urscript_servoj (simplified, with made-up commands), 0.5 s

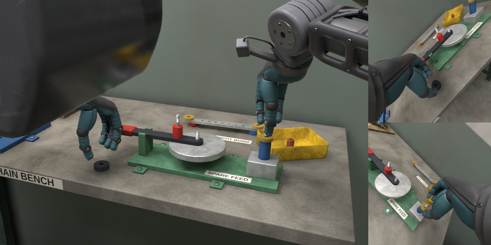R joints 20 57 -39 128 35 -67 38, 454 -201 118, 0 0 -100, 95 30 0, 37, tips 15 21 125, 21 73 125, 4 74 125, -12 73 121. L joints 56 53 -98 132 15 -68 78, 374 108 48, -1 0 -100, -96 29 1, 42, tips 15 -18 124, 21 -75 125, 4 -75 126, -13 -75 122. Torso joints 463. Base. Camera -218 -278 383, 87 31 -38, 34 -94 1
right: servoj([0.3441, 0.9994, -0.6814, 2.2420, 0.6031, -1.1771, 0.6691])
right: rq_move(156)
right: set_thumb([0.015, 0.021, 0.125])
right: set_index([0.021, 0.073, 0.125])
right: set_middle([0.004, 0.074, 0.125])
right: set_ring([-0.012, 0.073, 0.121])
left: servoj([0.9790, 0.9249, -1.7046, 2.2967, 0.2563, -1.1796, 1.3594])
left: rq_move(144)
left: set_thumb([0.015, -0.018, 0.124])
left: set_index([0.021, -0.075, 0.125])
left: set_middle([0.004, -0.075, 0.126])
left: set_ring([-0.013, -0.075, 0.122])
set_torso([0.463])
set_base([0.000, 0.000, 0.0000])

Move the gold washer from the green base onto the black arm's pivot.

right: servoj([0.3262, 0.9965, -0.6895, 2.2323, 0.5817, -1.1568, 0.6713])
right: rq_move(155)
left: servoj([0.9669, 0.9192, -1.7077, 2.2820, 0.2426, -1.1705, 1.3632])
left: rq_move(143)
left: set_index([0.021, -0.075, 0.126])
set_base([0.000, 0.000, 0.0001])
